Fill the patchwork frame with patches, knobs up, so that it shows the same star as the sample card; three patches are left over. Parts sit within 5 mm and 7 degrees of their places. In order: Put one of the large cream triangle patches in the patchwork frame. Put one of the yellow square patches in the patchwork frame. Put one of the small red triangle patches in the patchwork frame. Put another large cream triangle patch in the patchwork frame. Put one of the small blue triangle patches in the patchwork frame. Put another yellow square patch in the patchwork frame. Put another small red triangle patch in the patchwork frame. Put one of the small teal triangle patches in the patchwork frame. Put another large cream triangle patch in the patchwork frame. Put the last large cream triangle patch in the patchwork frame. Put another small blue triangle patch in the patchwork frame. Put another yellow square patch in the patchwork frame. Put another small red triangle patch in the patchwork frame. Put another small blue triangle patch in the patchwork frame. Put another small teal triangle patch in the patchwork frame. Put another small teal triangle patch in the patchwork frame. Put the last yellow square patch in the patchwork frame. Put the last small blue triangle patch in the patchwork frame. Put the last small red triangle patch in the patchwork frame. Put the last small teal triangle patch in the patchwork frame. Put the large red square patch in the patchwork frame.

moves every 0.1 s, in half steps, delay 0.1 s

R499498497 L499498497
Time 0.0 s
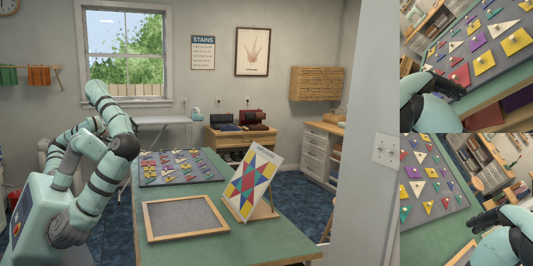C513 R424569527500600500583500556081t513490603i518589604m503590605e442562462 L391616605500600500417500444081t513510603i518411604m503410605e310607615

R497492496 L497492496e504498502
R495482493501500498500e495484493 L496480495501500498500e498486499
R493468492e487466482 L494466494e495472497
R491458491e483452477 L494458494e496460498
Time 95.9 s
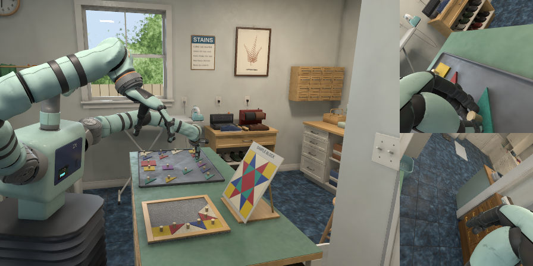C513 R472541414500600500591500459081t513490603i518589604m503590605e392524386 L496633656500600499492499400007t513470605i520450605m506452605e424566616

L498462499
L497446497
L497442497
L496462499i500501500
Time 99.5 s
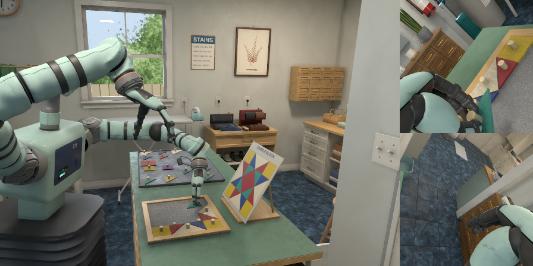C513 R473541414500600500591500458081t513490603i518589604m503590605e392524386 L498623490500600490498510600007t513470604i520449605m506452605e450575574

L497512482499510498500
hold
hold
hold
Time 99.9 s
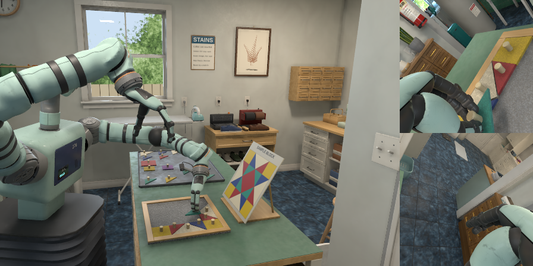C513 R472541414500600500591500459081t513490603i518589604m503590605e392524386 L497625486500599489506511599007t513470604i520449605m506452605e451579566

hold
hold
L499496504
L498496506
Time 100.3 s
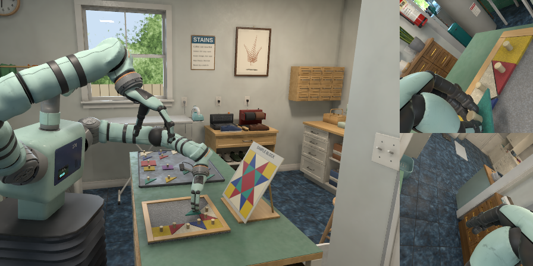C513 R472541414500600500591500458081t513490603i518589604m503590605e392524386 L497625486500599489505510599007t513470604i520449605m506452605e451579567

hold
hold
hold
L498514501502500499500e500502492
L496530499504498499500e501506490
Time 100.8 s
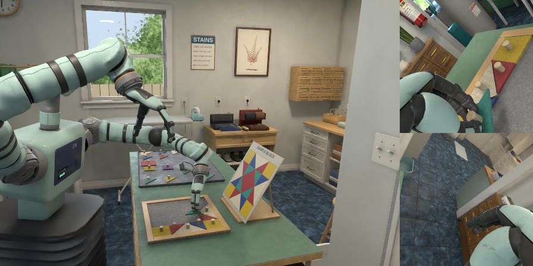C513 R472541414500600500591500459081t513490603i518589604m503590605e392524386 L498625486500599489505511599007t513470604i520449605m506452605e451579567

L496528499
L498520501502498499500
L500510500
L501504498
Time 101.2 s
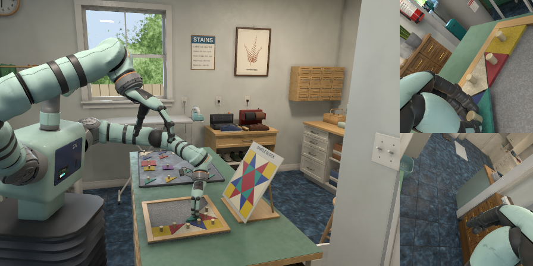C513 R472541414500600500591500459081t513490603i518589604m503590605e392524386 L498631486501600492504508600007t513470604i520449605m506452605e451581566

L501500498
L501498498
hold
hold
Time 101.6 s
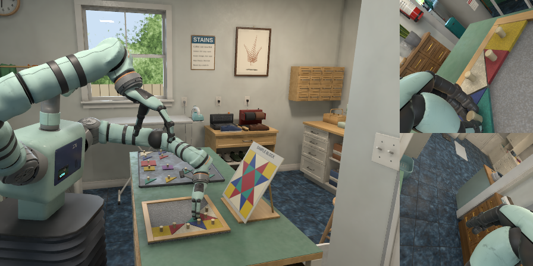C513 R472541414500600500591500459081t513490603i518589604m503590605e392524386 L498633485501600492504508600007t513470604i520449605m506452605e451581564

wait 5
L498498501
hold
Lt500501500i500499500m500499500
Lt500502500i500498500m500498500
L495496503t500503500i500497500m500497500
L495494503t500504500i500496500m500495500
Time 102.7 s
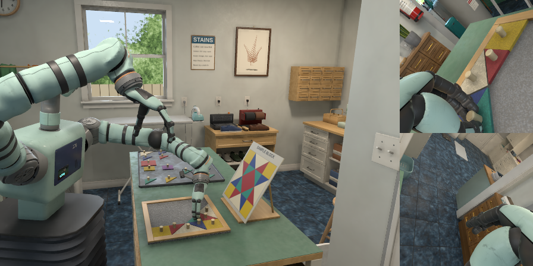C513 R472541414500600500591500459081t513490603i518589604m503590605e392524386 L498633485501600492504508600008t513470604i520448605m506451605e451581564

L498494501t500504500i500498500m500495500
L499492502
L498480501t500502500
L498466501
